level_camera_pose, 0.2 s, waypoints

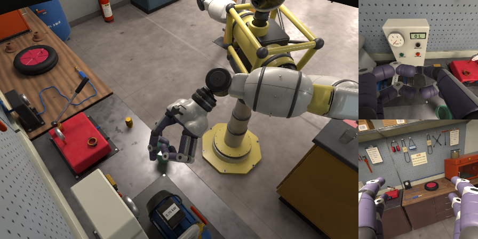R -175 524 1756, -84 7 -54, -52 20 83, 202, tips 29 -117 235, 29 116 235, -29 116 235, -29 -116 235. L -95 728 389, -66 55 -51, -61 0 79, 0, tips 0 0 235, 29 -18 173, -29 -18 173, -29 18 173. Camera 2030, -1 80 60, 100 1 0
R456631689416507446448520583202t500500500i500500500m500500500r500500500 L476682347434555449439500579000t500500500i500500500m500500500r500500500

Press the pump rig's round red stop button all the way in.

Lt500501500i500499501
